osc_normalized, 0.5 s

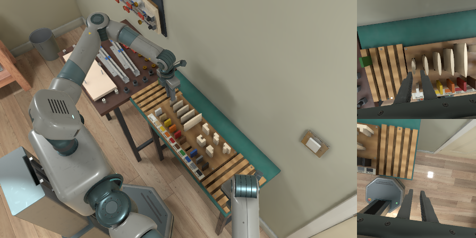R 407 -433 168, 0 0 -100, -1 -100 0, 21. L 560 188 91, 0 -1 -100, 0 -100 1, 23. Base. Camera 144 -550 1200, 28 46 -84, 80 -60 -6

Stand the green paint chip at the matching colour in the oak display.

[0.000, 0.002, 0.001, 0.000, 0.000, 0.000, 0.68, 0.176, 0.617, -0.045, 0.005, 0.001, 0.012, 0.64, 0.000, 0.000, 0.000]
